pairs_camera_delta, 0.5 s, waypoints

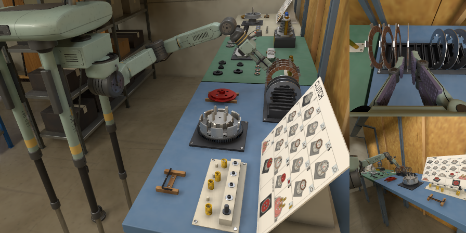R 418 -240 1277, 73 67 14, -29 49 -83, 14. Base. Camera 605, -8 -87 -49

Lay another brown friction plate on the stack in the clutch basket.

position x=+25 y=+23 z=+5 | base forward=+0 left=+0 turn_left=+0.0
